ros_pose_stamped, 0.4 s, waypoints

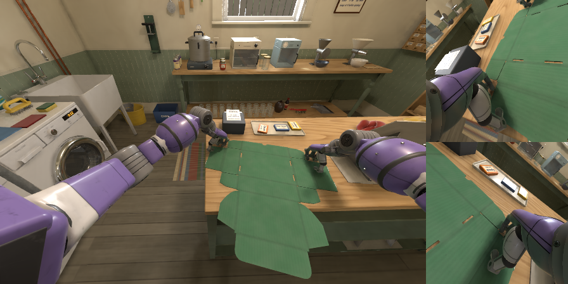R 659 -238 882, -14 -5 -99, 94 32 -15, 29, tips 16 16 107, 16 78 108, 6 44 74, -10 40 66. L 607 181 881, -13 8 -99, -84 52 16, 29, tips 16 -16 107, 16 -78 107, 6 -44 74, -10 -40 66. Base. Head 20 42. Camera 138 29 1379, 69 26 -67, 35 -94 0
right_pose: {position: {x: 0.6588, y: -0.2385, z: 0.8820}, orientation: {x: -0.580, y: -0.811, z: 0.064, w: 0.042}}
right_gripper: {position: 0.0294}
right_thumb: {thumb_x: 0.0158, thumb_y: 0.0165, thumb_z: 0.1068}
right_index: {index_x: 0.0159, index_y: 0.0781, index_z: 0.1076}
right_middle: {middle_x: 0.0059, middle_y: 0.0436, middle_z: 0.0745}
right_ring: {ring_x: -0.0101, ring_y: 0.0404, ring_z: 0.0663}
left_pose: {position: {x: 0.6072, y: 0.1808, z: 0.8814}, orientation: {x: 0.487, y: -0.870, z: -0.069, w: 0.038}}
left_gripper: {position: 0.0293}
left_thumb: {thumb_x: 0.0156, thumb_y: -0.0164, thumb_z: 0.1067}
left_index: {index_x: 0.0159, index_y: -0.0778, index_z: 0.1073}
left_middle: {middle_x: 0.0061, middle_y: -0.0435, middle_z: 0.0744}
left_ring: {ring_x: -0.0098, ring_y: -0.0402, ring_z: 0.0663}
base: {forward: 0.0000, left: 0.0000, turn_left: 0.000}
head: {pan: 0.355, tilt: 0.738}

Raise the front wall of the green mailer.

right_pose: {position: {x: 0.6223, y: -0.2205, z: 0.8813}, orientation: {x: -0.579, y: -0.811, z: 0.064, w: 0.045}}
right_thumb: {thumb_x: 0.0158, thumb_y: 0.0163, thumb_z: 0.1068}
right_index: {index_x: 0.0159, index_y: 0.0783, index_z: 0.1078}
right_middle: {middle_x: 0.0064, middle_y: 0.0436, middle_z: 0.0743}
right_ring: {ring_x: -0.0101, ring_y: 0.0403, ring_z: 0.0667}
left_pose: {position: {x: 0.5872, y: 0.1997, z: 0.8816}, orientation: {x: 0.487, y: -0.870, z: -0.068, w: 0.039}}
left_gripper: {position: 0.0292}
left_thumb: {thumb_x: 0.0155, thumb_y: -0.0163, thumb_z: 0.1068}
left_index: {index_x: 0.0158, index_y: -0.0777, index_z: 0.1073}
left_middle: {middle_x: 0.0062, middle_y: -0.0435, middle_z: 0.0748}
left_ring: {ring_x: -0.0098, ring_y: -0.0402, ring_z: 0.0667}
base: {forward: -0.0001, left: 0.0001, turn_left: 0.000}
head: {pan: 0.357, tilt: 0.737}
